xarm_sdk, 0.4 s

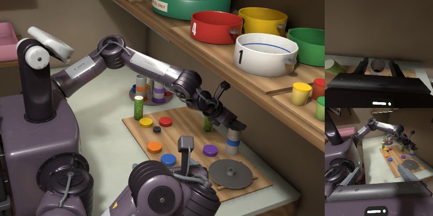R 254 -322 327, 21 91 -36, 98 -22 0, 110. L 712 9 144, 82 0 -57, 1 -100 0, 60. Base. Camera -41 -868 827, 40 77 -50, 90 -43 5
right.set_servo_cartesian([254.3, -321.7, 326.9, 179.5, -68.9, 77.7])
right.set_gripper_position(850)
left.set_servo_cartesian([712.2, 9.1, 144.0, 179.8, -55.0, 0.5])
left.set_gripper_position(466)
base.move(0.0, 0.0, 0.0)

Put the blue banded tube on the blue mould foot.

right.set_servo_cartesian([254.2, -321.9, 326.9, 179.5, -68.9, 77.7])
left.set_servo_cartesian([712.6, 11.0, 143.0, 179.8, -55.0, 0.5])
